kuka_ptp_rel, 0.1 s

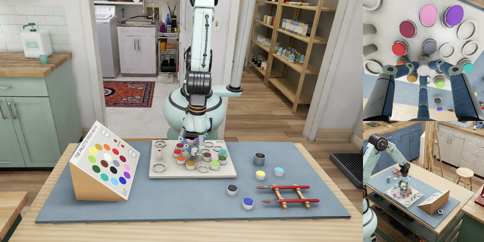R joints 8 23 115 2 34 -84, 422 -57 71, 0 0 -100, 25 97 0, 25, tips 0 -20 145, 18 10 146, -18 10 146. Torso joints 285. Base. Camera 1213 -171 591, -89 7 -45, 6 100 3

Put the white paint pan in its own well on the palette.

PTP_REL {A1 -0.02, A2 0.13, A3 -0.08, A4 -0.01, A5 -0.03, A6 0.03}
GRIP(10.4)
